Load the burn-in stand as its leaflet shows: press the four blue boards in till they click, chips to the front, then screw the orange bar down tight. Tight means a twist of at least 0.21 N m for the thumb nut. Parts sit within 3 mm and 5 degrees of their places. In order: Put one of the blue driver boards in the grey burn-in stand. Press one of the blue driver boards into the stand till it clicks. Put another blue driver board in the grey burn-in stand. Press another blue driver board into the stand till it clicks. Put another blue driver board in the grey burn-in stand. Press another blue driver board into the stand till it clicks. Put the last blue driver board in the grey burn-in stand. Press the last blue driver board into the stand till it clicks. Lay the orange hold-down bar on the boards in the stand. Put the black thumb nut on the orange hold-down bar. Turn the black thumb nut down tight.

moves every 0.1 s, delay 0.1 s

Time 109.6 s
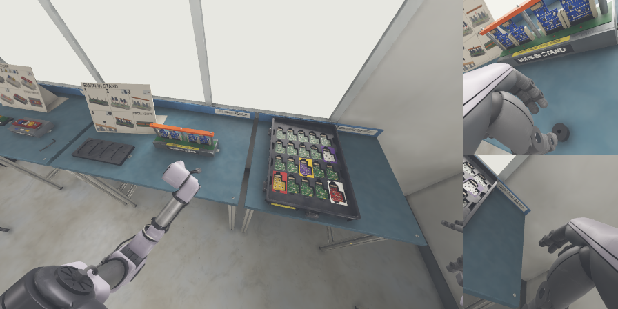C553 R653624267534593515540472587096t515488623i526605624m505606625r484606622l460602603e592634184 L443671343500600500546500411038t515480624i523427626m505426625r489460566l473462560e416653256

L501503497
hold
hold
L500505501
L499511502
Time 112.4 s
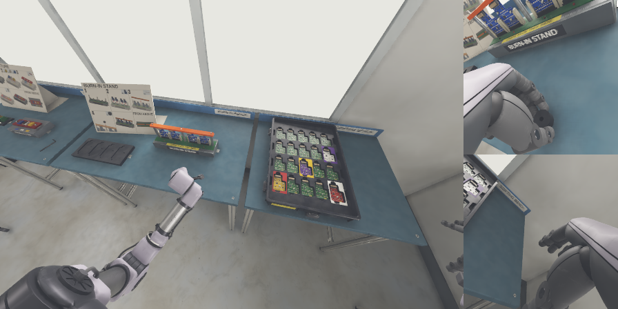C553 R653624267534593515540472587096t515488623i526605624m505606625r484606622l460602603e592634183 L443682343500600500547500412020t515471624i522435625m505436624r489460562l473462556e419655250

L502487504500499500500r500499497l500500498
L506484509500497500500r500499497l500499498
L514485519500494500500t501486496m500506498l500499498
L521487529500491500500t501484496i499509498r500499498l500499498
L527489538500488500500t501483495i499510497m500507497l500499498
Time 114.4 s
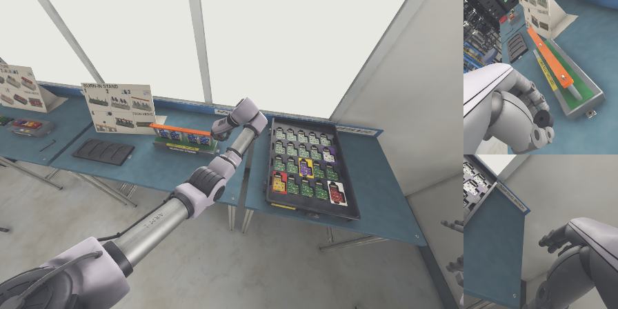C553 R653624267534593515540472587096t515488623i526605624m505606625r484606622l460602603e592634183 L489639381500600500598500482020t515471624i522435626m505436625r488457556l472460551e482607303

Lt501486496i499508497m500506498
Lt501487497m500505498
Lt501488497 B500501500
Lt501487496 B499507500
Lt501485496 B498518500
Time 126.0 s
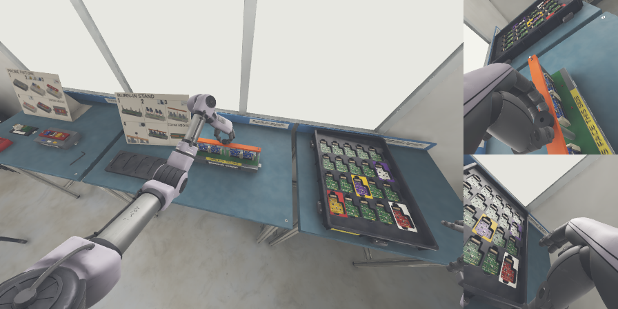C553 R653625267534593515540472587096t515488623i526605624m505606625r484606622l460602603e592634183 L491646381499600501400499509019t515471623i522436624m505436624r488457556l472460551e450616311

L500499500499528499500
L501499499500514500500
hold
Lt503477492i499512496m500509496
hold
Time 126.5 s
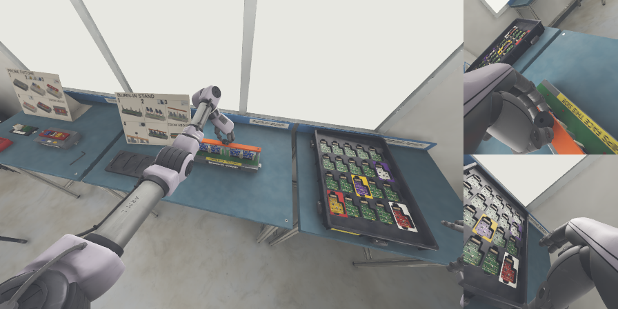C553 R653625267534593515540472587096t515488623i526605624m505606625r484606622l460602603e592634183 L491646381500600501411500545019t514471624i522437625m505436625r488457556l472460551e457600317

Lt502487496i500506498m500505498
Lt500499500i500501500m500501500
L501499500499498500500t500501500i500499500m500499500
L501499500500495500500
L500500500500490500500i500499500m500499500
L500500500500483500500t500499500i500499500m500498500
L500500500500472500500t500502499i500496500m500496500
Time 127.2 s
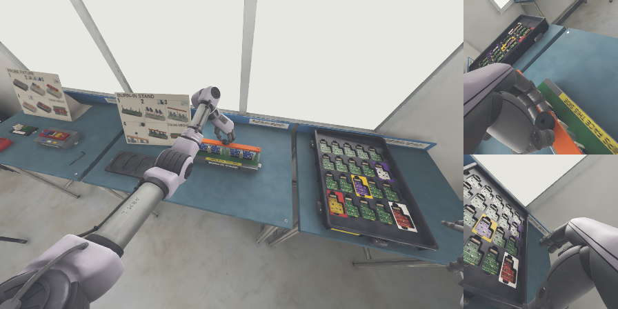C553 R653625267534593515540472587096t515488623i526605624m505606625r484606622l460602603e592634183 L491646381500600500408500539023t514474624i522435625m505435625r488457556l472460551e455604316

L500501500500458500500m500497500
L500501499500449500500t500502499
L501501499500444500500t500501500m500499500r500501502l500501502
L502500500500441499500t501501501r500501505l500501504
L501501500500440499500t501500501r500502507l500501504
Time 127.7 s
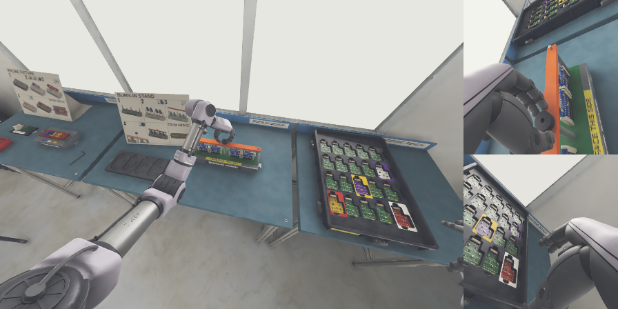C553 R653625267533593515540472587096t515488623i526605624m505606625r484606622l460602603e592634183 L491646381499600500406499466029t514476623i522431625m505432625r488458556l472460551e447626304

L500501500501441500500i500499500m500499500r500502506l500501505
L501501501501442501500r500501505l500501504
L501500501500441501500l500501504
L501500501500441501500r500500502
L500500501500441502500
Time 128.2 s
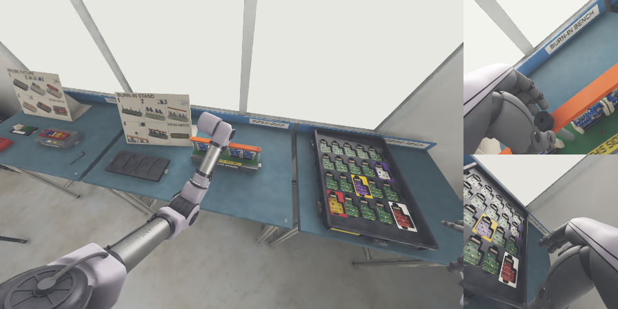C553 R653624267534593515540472587096t515488623i526605624m505606625r484606622l460602603e592634183 L491646381501600499482500402030t515476624i523430625m505430625r489460565l473462558e461635291

L501500501500442502500
L501499501499440502500
L501499501499440502500
L500499500500445502500
L499499500500455502500
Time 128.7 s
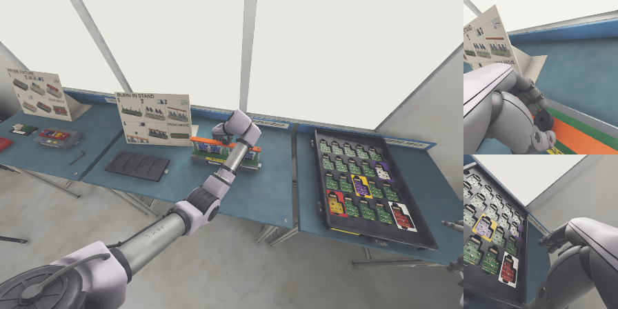C553 R653624267534593515540472587096t515488623i526605624m505606625r484606622l460602603e592634184 L491646382502600500569499428030t515476624i523430625m505430625r489460566l473462559e478622295

L499499500499463501500
L500499500499468501500
L499499499500476501500
L499499499500489500500
L499501499
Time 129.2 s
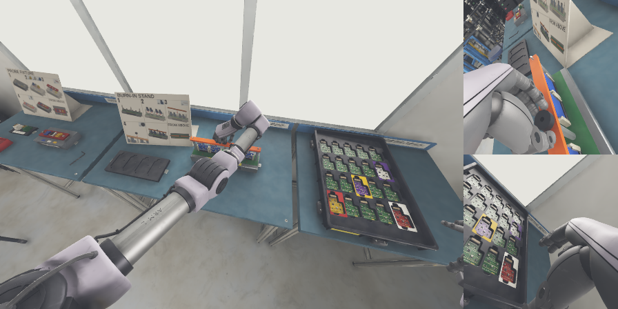C553 R653624267534593515540471587096t515488623i526605624m505606625r484606622l460602603e592634183 L491645382500600500600500495030t515476624i523430625m505430625r489460566l473462559e484598305

hold
Li500499500
Lt500497500i500502500m500503500
L500500501t500496500i500503500m500504500
L500500501500502500500m500504500
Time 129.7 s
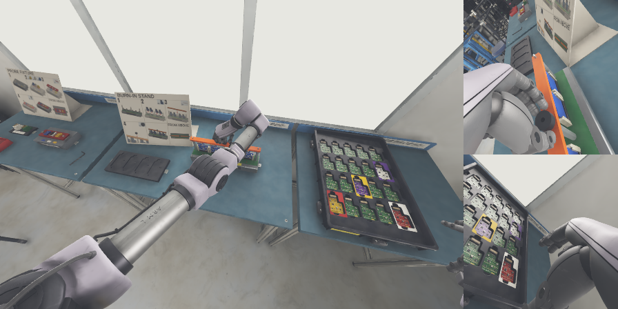C553 R653624267534593515540472587096t515488623i526605624m505606625r484606622l460602603e592634183 L491646382500600500600500496030t515475624i523430625m505431625r489460566l473462559e484597306

L500500501500503500500t500497500i500503500m500504500
L500501500500511500500t500497500i500503500m500499500
L501500500500521500500t500501500i500503500m500499500
L501501500500535500500t501499500m500501500
L500501500500547500500t502483495i499506498m500509497r500500499l500500499
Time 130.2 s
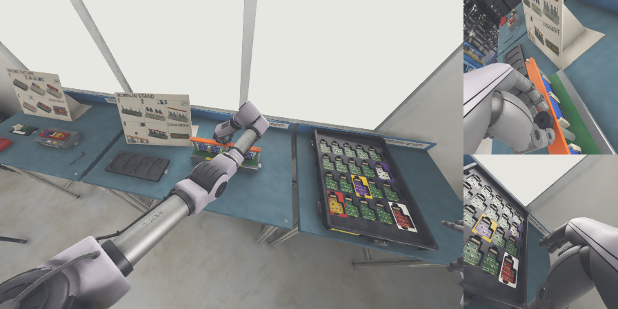C553 R653624267534593515540472587096t515488623i526605624m505606625r484606622l460602603e592634183 L491645382500600500598500481024t515473624i522434625m505433625r489460566l473462559e483605303

L500501499500554500500t503469489i499513496m500516494r500500497l500500497
L500501499501558500500t504463483i499517494m500518492
L499500499501559500500t503466484i499516494r500500497l500500498
L499500500500558500500t503467486r500500497l500500498
L499500500500558499500t502470487i499514495m500516493l500500498
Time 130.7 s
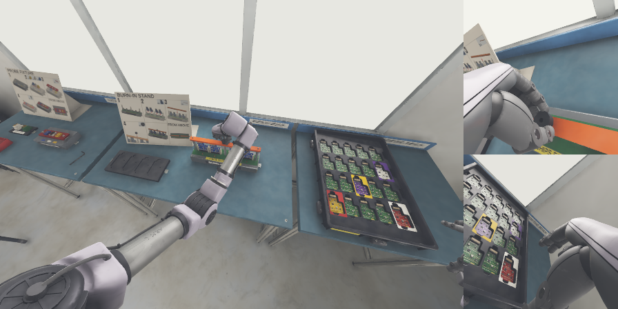C553 R653624267533593515540472587096t515488623i526605624m505606625r484606622l460602603e592634183 L491646382500600500543500410018t516470624i522437624m505435625r489460563l473462557e473630291

L499500501500560499500t502472489i499513496m500515494r500500497l500500498
L499500501500559499500t502475490i499511496m500513495l500499498
L499500501500560499500t501477492i499509497m500511496r500499497l500499498
L499500501500560499500t501479493i499508498m500510496l500499498
L499500501500560499500t500480494i499507498m500509497r500499498l500499498
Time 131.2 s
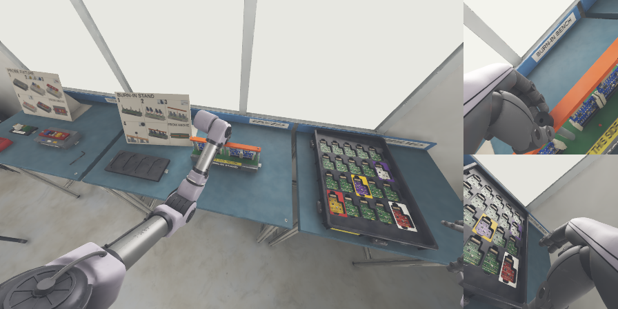C553 R653625267533593515540472587096t515488623i526605624m505606625r484606622l460602603e592634183 L491646381499600500445499417019t516471624i522437624m505436625r489460558l473461553e454634295

L499500501499559499500r500499499
L499500502499559499500t500481494r500499499l500499499
L499500502499551498500t500480494r500498499
L500500502499542498500
L500500502499534499500t499479493i499509497m500510496
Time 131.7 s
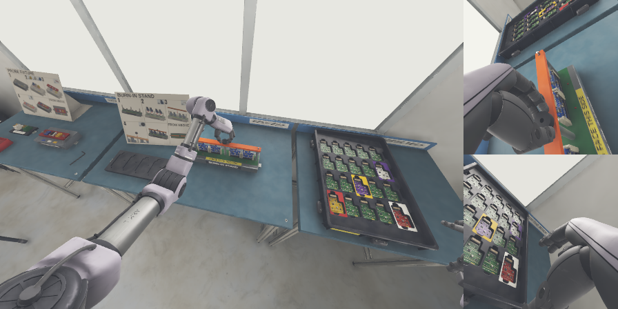C553 R653625267534593515540472587096t515488623i526605624m505606625r484606622l460602603e592634183 L491646381499600501400499503019t516471624i522436625m505436625r488458556l472460551e449618310

L501500502499530500500
L501499501500521500500
L501499500500510500500
hold
Lt499478492i499510497
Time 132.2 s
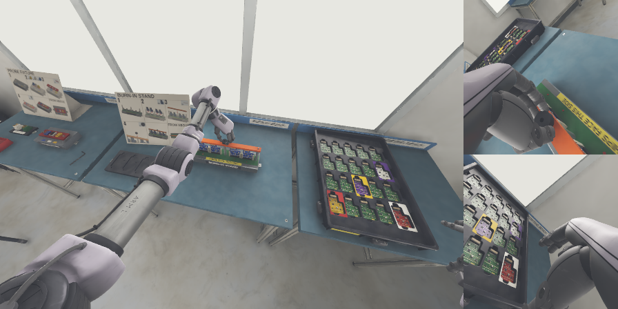C553 R653625267534593515540472587096t515488623i526605624m505606625r484606622l460602603e592634184 L490646381500600501411500546019t516470624i522436625m505436625r488457556l472460551e457599317

Lt499481494i499509498m500510497
L502500501500499500500t500492498i500504499m500504499
L502500501500498500500t500501500i500500499m500500499
L502500501499496500500i500499500m500500499
L501500501499493500500t499500500i500499500m500499500
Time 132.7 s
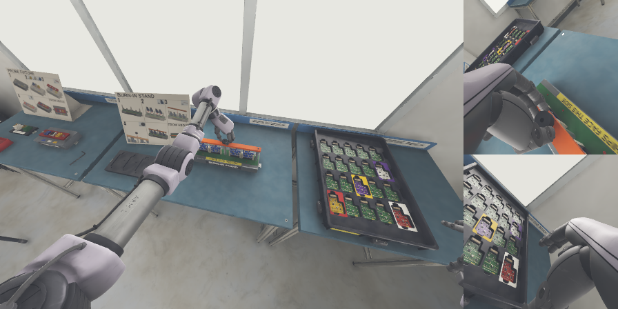C553 R653625267534593515540472587096t515488623i526605624m505606625r484606622l460602603e592634183 L490646382500600501411500545021t516471624i522435625m505435625r488457556l472460551e457599317

L501500501500487500500t500500499i500499500m500499500
L500500500500479500500t500501500i500498500m500497501
L500501499500466500500t500502500i500497500m500497500
L500501499500454500500t500502500
L501501498499445500500t500501500i500499500
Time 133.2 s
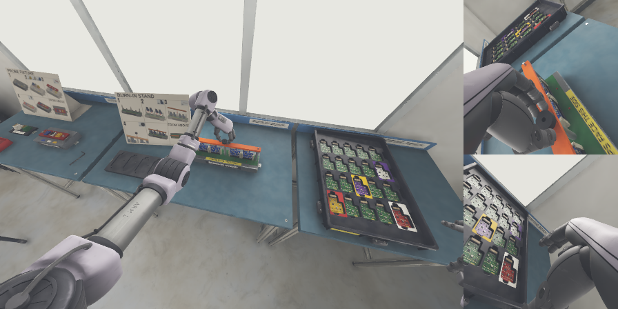C553 R653624267534593515540472587096t515488623i526605624m505606625r484606622l460602603e592634183 L491646382499600501401499515027t516474624i522432625m505432625r488457556l472460551e451613312

L501501499500442499500t500501500i500501500m500499500r500501503l500501502
L502500500500442499500i500501500r500503506l500501504
L501500501500441500500t499501500i500499500r500503507l500501504
L501500501500440500500r500501506l500501505
L501501501501441501500r500500504l500501504
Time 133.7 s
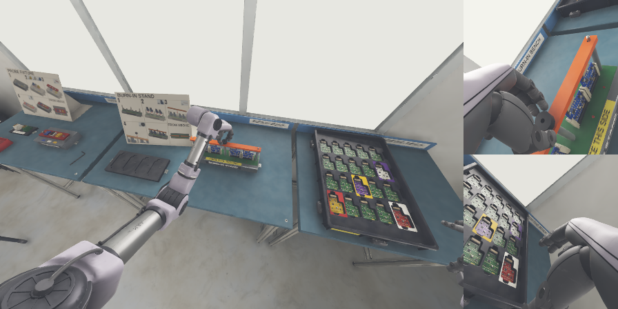C553 R653625267534593515540472587096t515488623i526605624m505606625r484606622l460602603e592634183 L491646382500600499434499425029t516476624i522431625m505431625r489460561l473461555e450633297

L500501501500442501500l500501503
L500501500500441502500r500500502l500501502
L501500501500441502500
L502500500500441502500
L501500501500440502500
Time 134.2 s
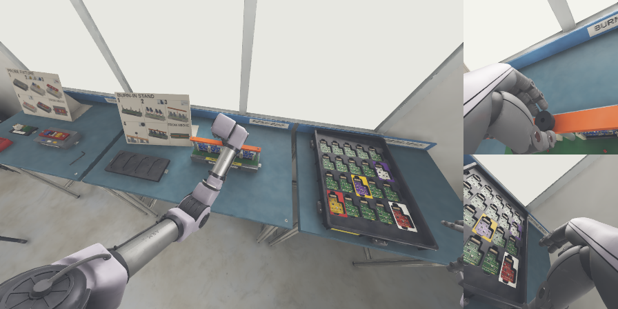C553 R653624267534593515540472587096t515488623i526605624m505606625r484606622l460602603e592634184 L491646382501600500531499405030t515476624i523430625m505431625r489460566l473463559e470632290

L500499501499442502500
L500499500499449502500
L500498500500459501500
L500500500500467501500
L499499500499470501500
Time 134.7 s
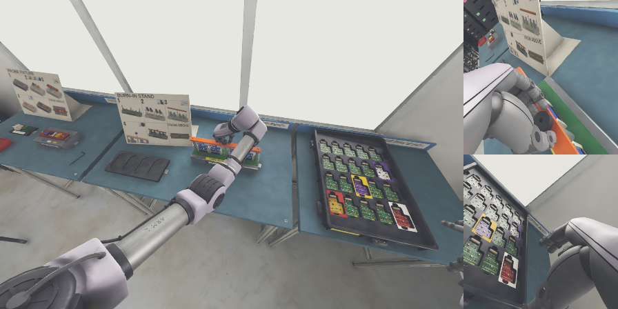C553 R653624267534593515540472587096t515488623i526605624m505606625r484606622l460602603e592634183 L491646382501600500595499468030t515476624i523430625m505431625r489460566l473463560e482611300

L499499499499480500500
L499498500
L499501499500499500500
hold
Lt500499500m500501500
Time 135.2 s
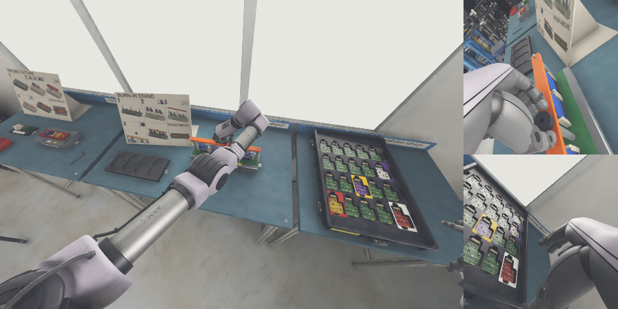C553 R653625267534593515540472587096t515488623i526605624m505606625r484606622l460602603e592634183 L491646382500600500600500497030t515476624i523430625m505431625r489460566l473463560e484596306

L500500499t500496500i500503500m500504500
L500501499500501500500t500495500m500505500
L500501499500502500500t500496500i500503500m500505500
L500500500500504500500t500501500i500503500m500504500
L500500500500513500500i500503500m500499500
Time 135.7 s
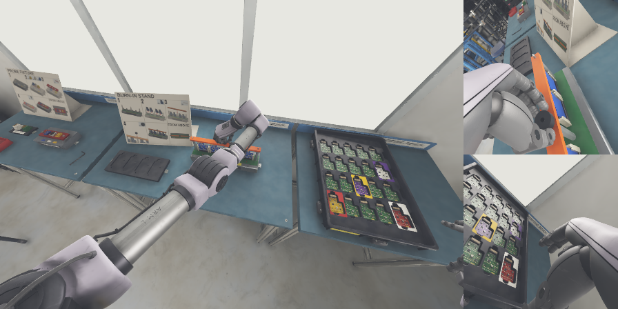C553 R653624267534593515540472587096t515488623i526605624m505606625r484606622l460602603e592634183 L491646382500600500600500495024t515473624i522433625m505435625r489460566l473463560e484598306

L500501500500524500500i500503501m500499500
L501501500500538500500t500493499i500501500m500504499
L501501500500548500500t502478494i499508497m500512496r500500497l500500498
L500501499500555500500t503466486i499515494m500518492
L500501499500559500500t503468487r500500497l500500497
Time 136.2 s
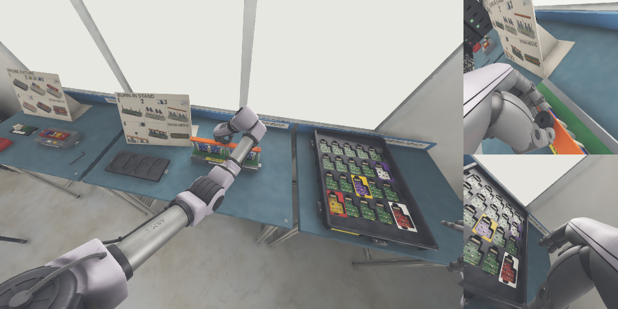C553 R653624267534593515540472587096t515488623i526605624m505606625r484606622l460602603e592634183 L491646382500600500590500457021t515472624i522435625m505436625r489460566l473463559e480618297

L500500500501559500500t502472489m500516493r500500497
L500500500501558499500t502474490i499513496m500515494r500500497l500500498
L500500500500559499500t502476491i499511496m500513494r500500497l500500498
L500500500500559499500t501478492i499510497m500512495r500500497l500500498
L500500500500560499500t501480493i499509497l500499498
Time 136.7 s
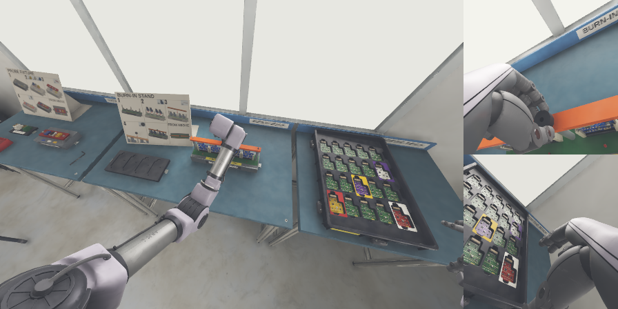C553 R653625267533593515540472587096t515488623i526605624m505606625r484606622l460602603e592634183 L491646381500600500500500400019t516470624i522436625m505436625r489460560l473463555e465635290

L500500500500560499500t501481494i499508498m500511496r500499497l500499498
L500500500499558499500t501482494l500499498
L500500500499559499500i499507498m500510496l500499498
L499500500499559499500r500499499
L499500500499559498500t501483495r500498499l500499499
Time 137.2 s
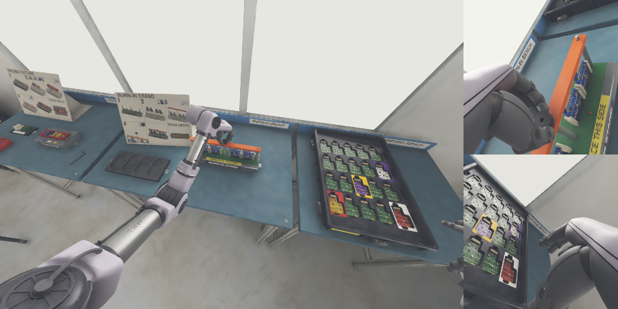C553 R653625267533593515540472587096t515488623i526605624m505606625r484606622l460602603e592634183 L491646381498600501413499450019t515471624i522436625m505436625r488459557l473461552e447630301

L500500500498550498500t501482494l500499499
L500500500499540499500t501481494i499508498
L500500500499535500500
L500499500499529500500t500480493i499509497m500511495
L501499499499518500500
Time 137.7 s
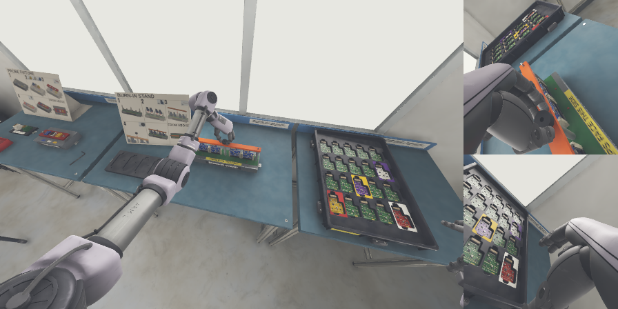C553 R653625267534593515540472587096t515488623i526605624m505606625r484606622l460602603e592634183 L490646382500600501405500531019t516470624i522435625m505436625r488457556l472460551e453608314

hold
Lt501479493
Lt501482494i500506498m500510496
Lt500490497i500503499m500506498
L501499499500499500500t500498500i500501500m500501500
L501499499500498500500t500500499i500499500m500499500
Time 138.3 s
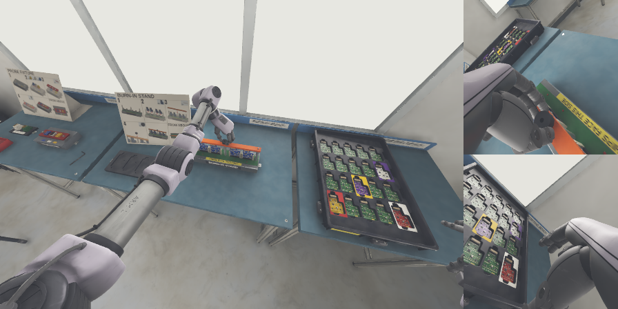C553 R653625267534593515540472587096t515488623i526605624m505606625r484606622l460602603e592634183 L491646381500600500411500545020t515471624i522436625m505437625r488457556l472460551e457599317

L500499500500495500500t500499500
L500499500500491500500t500499500i500499500m500499500
L500500500500485500500t500499500i500498500m500499500
L500501500500475500500t500502499i500497500m500497499
L500501500499461500500
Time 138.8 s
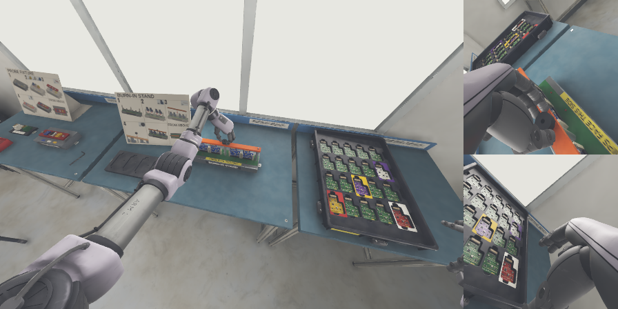C553 R653624267534593515540472587096t515488623i526605624m505606625r484606622l460602603e592634183 L491646381500600501407500537024t515474624i522435625m505435625r488457556l472460551e454607315

L501501499499450500500m500498500
L501501499500443500500t500501500m500498500r500501502l500501502
L501501499501441500500m500498501r500501505l500501504
L501500500501440500500t500500501i500499501r500501505l500501504
L501500501501441500500r500501505l500501505
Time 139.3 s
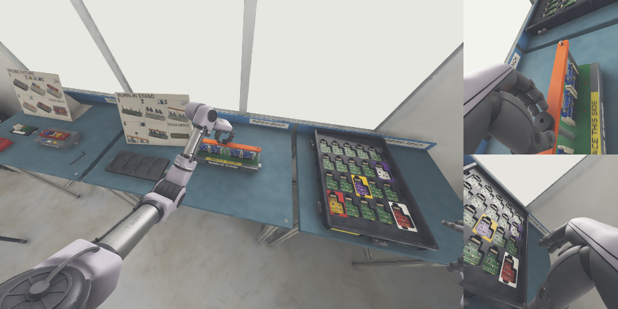C553 R653625267533593515540472587096t515488623i526605624m505606625r484606622l460602603e592634183 L491646381499600500408499460029t515476623i522432625m505431625r488457557l472461552e447629301

L501500501500441500500r500501505l500501504
L501500501500442500500i500499500r500501504l500501504
L500501501500440501500r500501503
L501501501500441502500
L501500501500440502500
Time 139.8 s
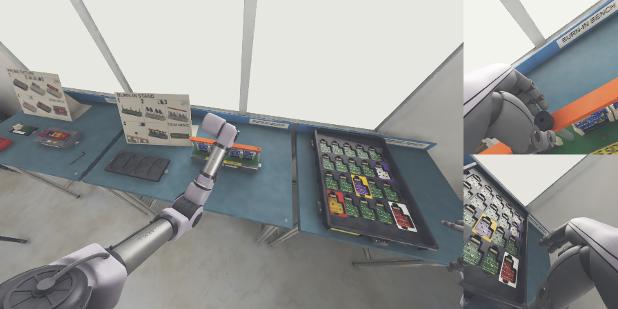C553 R653624267534593515540472587096t515488623i526605624m505606625r484606622l460602603e592634184 L491646381502600499498499400030t515476624i523430626m505430626r489459565l473462559e464635290

L501499501500442502500
L500499500499440502500
L500499500499444502500
L500499500499452502500
L500499500499461502500
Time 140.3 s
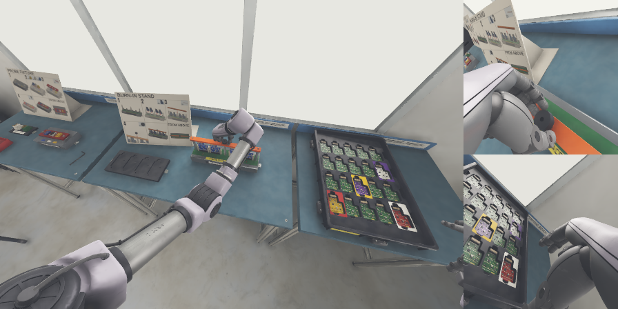C553 R653625267534593515540472587096t515488623i526605624m505606625r484606622l460602603e592634183 L491646382502600500585499447030t515476624i523430626m505430626r489460566l473462559e479619296

L500500500500466501500
L499499500500475501500
L499499500500486500500
hold
hold
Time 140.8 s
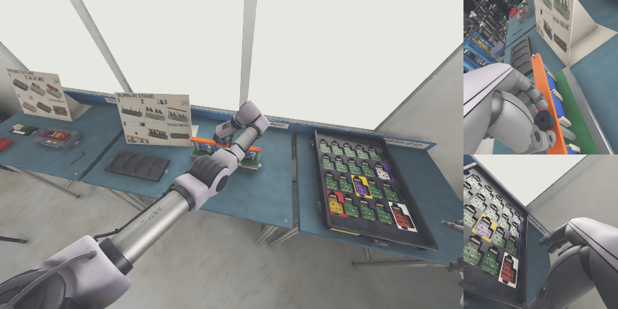C553 R653624267534593515540471587096t515488623i526605624m505606625r484606622l460602603e592634183 L491646382500600500600500497030t515476624i523430626m505430626r489460566l473462559e484597306

L500499500
Lt500497500i500504500m500504500
L499500500500501500500t500495500i499506500m500506500
L499500500500502500500i499506500m500506500
L499500500500503500500t500498500i500504500
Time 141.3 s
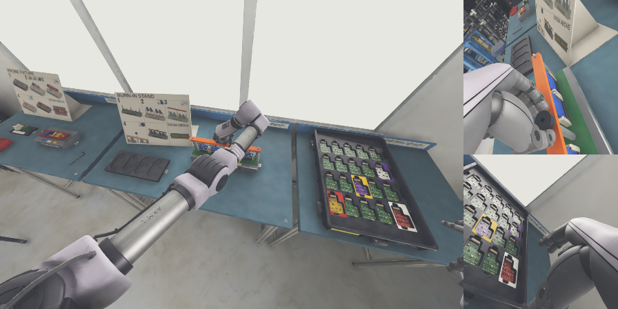C553 R653624267534593515540472587096t515488623i526605624m505606625r484606622l460602603e592634183 L491646382500600500600500497024t515473624i522433626m505434626r489460566l473462559e484597306

L500500500500509500500t501488497i500506498m500505498r500500499l500500499
L501501500500519500500t502477492i499511496m500510495r500500497l500500497
L501501500500532500500t503474491i499512496m500511495
L501500500500544500500t502478492i499511496m500510495r500500497l500500497
L500500499500553500500t502479493r500500497l500500498
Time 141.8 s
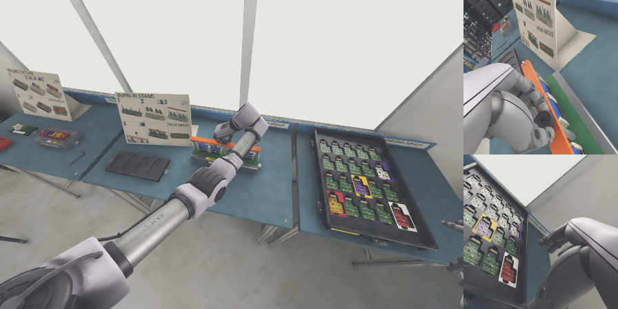C553 R653624267534593515540472587096t515488623i526605624m505606625r484606622l460602603e592634183 L491646382501600500596499471019t515471624i522436625m505436625r489460563l473462557e482610301

L500500499500557500500t502481494i499510497m500509496l500500498
L500500500501558500500r500500497l500500498
L500500500501559500500l500499498
L500500500500559500500t502482494i499510497r500499497l500499498
L500500500500558499500
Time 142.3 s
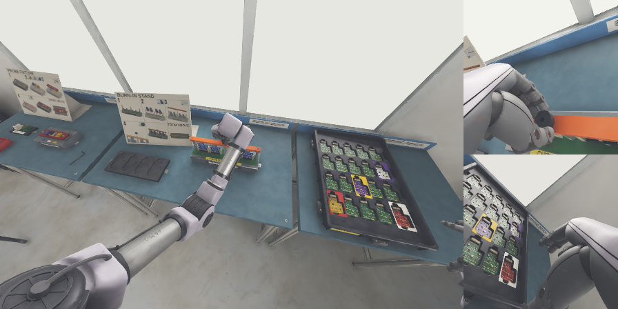C553 R653624267533593515540472587096t515488623i526605624m505606625r484606622l460602603e592634183 L491646382500600500527500404019t515471624i522436625m505436625r489460559l473462554e470632290

L500500500500559499500
L500500500500559499500r500499499l500499499
L500500500499560499500
L500500500499559499500
L500500500499559499500t502481494r500499499l500499499
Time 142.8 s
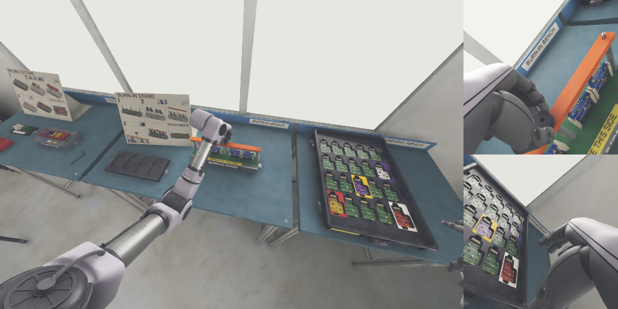C553 R653625267533593515540472587096t515488623i526605624m505606625r484606622l460602603e592634183 L491646381499600501431500428019t515471624i522436625m505436625r488458557l472461552e450633297

L499500500498560499500
L500499500498554499500
L500499500499544499500
L500500499499536499500t501480494
L500499500499532500500
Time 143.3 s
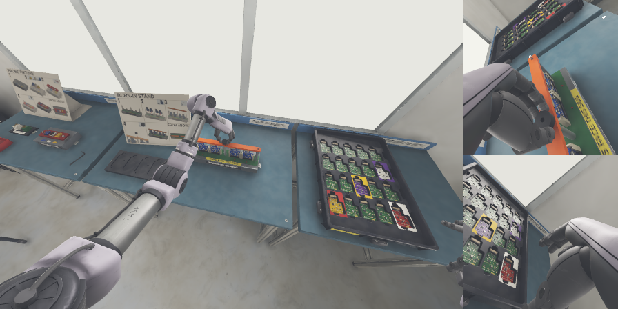C553 R653625267534593515540472587096t515488623i526605624m505606625r484606622l460602603e592634183 L491646382499600501401499515019t515471624i522436625m505436625r488457556l472460551e451614312

L500499499499523500500
hold
hold
hold
L501500499500499500500t502484495i499508498m500507497
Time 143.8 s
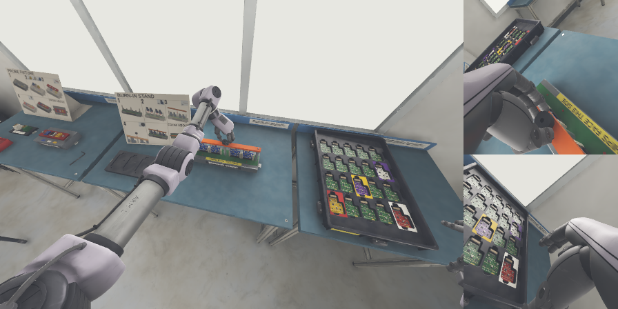C553 R653625267534593515540472587096t515488623i526605624m505606625r484606622l460602603e592634183 L490646381500600500411500545019t514471624i522436625m505436625r488457556l472460551e457599317

L501500499500498500500t501493498i500503499m500503499
L501500500500496500500t501500500i500499500m500499500
L501500500500493500500t501500500
L500500500500486500500t501500500i500499500m500499500
L500500500500477500500t500500499i500499500m500499500
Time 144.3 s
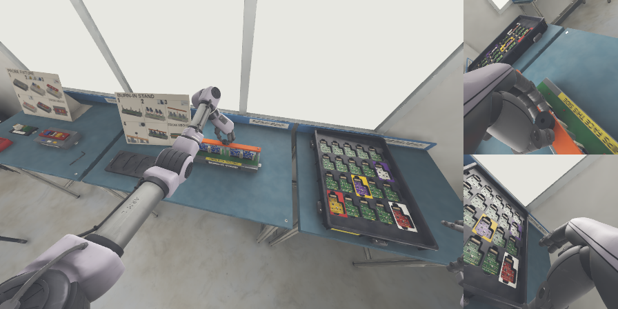C553 R653624267534593515540472587096t515488623i526605624m505606625r484606622l460602603e592634183 L491646381500600500409500542022t514473624i522435625m505435625r488457556l472460551e456603316

L500501499500464500500t500501500i500497500m500497500
L501501499500452500500t500503500i500496500m500496500
L501501499500445499500t500503500i500497500m500497500
L501500500500441499500t500502500r500501502l500501502
L501500500500441499500t501500500m500499500r500502506l501502505
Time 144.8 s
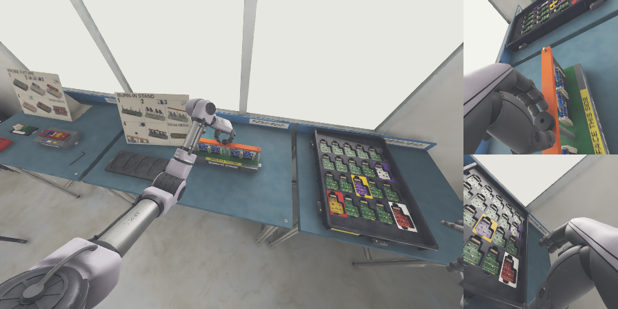C553 R653625267533593515540472587096t515488623i526605624m505606625r484606622l460602603e592634183 L491646381499600500401499484029t514476624i522431625m505432625r488457556l472460551e447625305

L501500500500442500500r500503507l501502506
L501501501500442501500r500502506l500501505
L501501501501440501500r500501504l500500504
L501501501500441501500r500500503l500500502
L500500500500441502500
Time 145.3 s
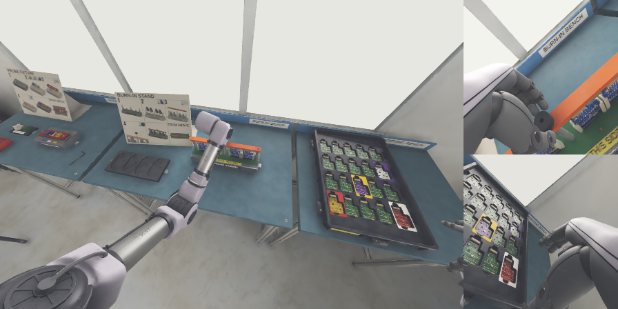C553 R653624267534593515540472587096t515488623i526605624m505606625r484606622l460602603e592634183 L491646381501600499474500404030t515476624i522431625m505430625r489460564l473462558e459636292

L500499501500441502500
L501500501500441502500
L501500501500442502500l500500501
L500499501499442502500
L500498500499451502500
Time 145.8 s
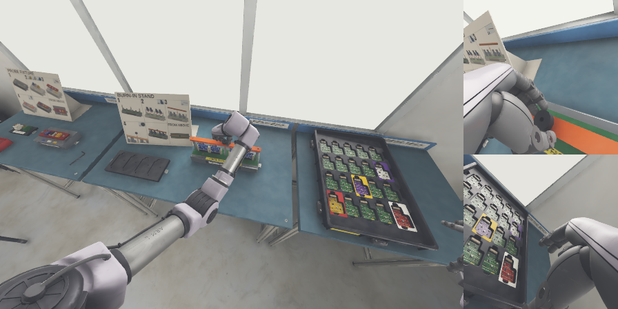C553 R653625267534593515540472587096t515488623i526605624m505606625r484606622l460602603e592634183 L491647382502600500571499429030t515476624i522431625m505430625r489460566l473462559e477625293

L500498500499459502500
L500500500500466501500
L499499500500472500500
L499499500500484500500
hold
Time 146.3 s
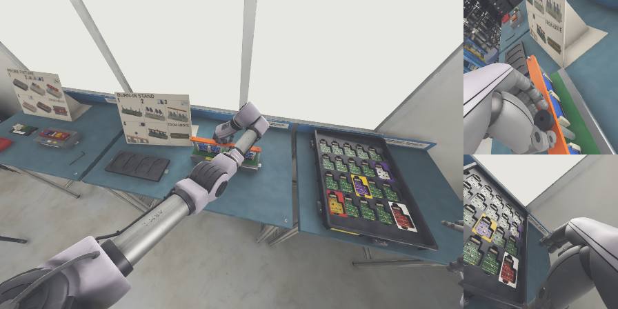C553 R653625267534593515540472587096t515488623i526605624m505606625r484606622l460602603e592634183 L491646382500600500600500492030t515476624i522431625m505430625r489460566l473462560e484600305

hold
hold
hold
hold
L500500499
